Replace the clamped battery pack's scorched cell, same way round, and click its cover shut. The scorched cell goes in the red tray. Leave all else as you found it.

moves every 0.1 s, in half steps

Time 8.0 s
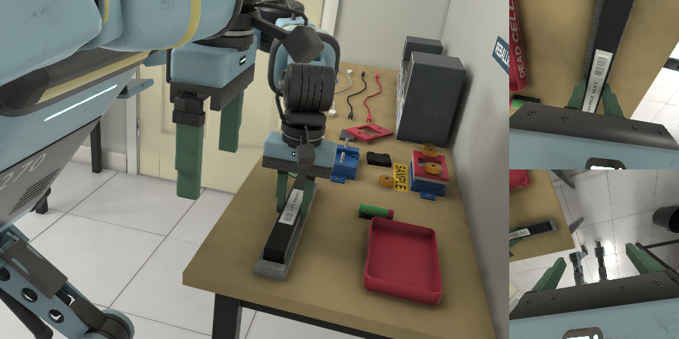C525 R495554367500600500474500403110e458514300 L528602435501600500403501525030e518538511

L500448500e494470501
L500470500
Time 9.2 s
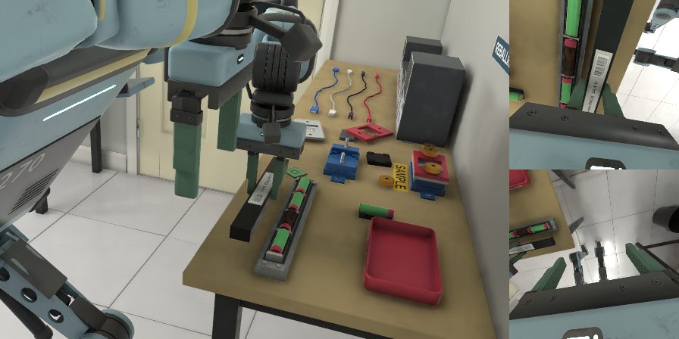C525 R494554367500600500474500403110e458514300 L514598438500600500403500525030e515536515

L492550501e504518498
L498540499e505516494
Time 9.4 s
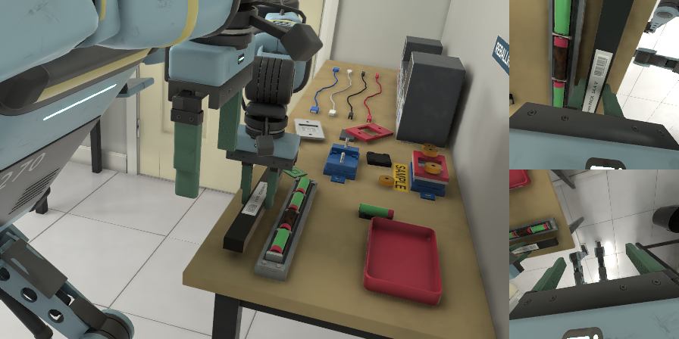C525 R494554367500600500474500403110e458514300 L513604438500600500403500525030e516538515

L500526500500500500513
L500510500
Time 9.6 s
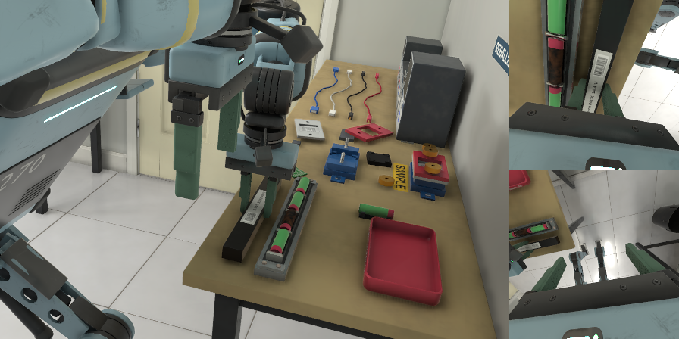C525 R494554367500600500474500403110e458515300 L513607438500600500403500525034e516539515

hold
hold
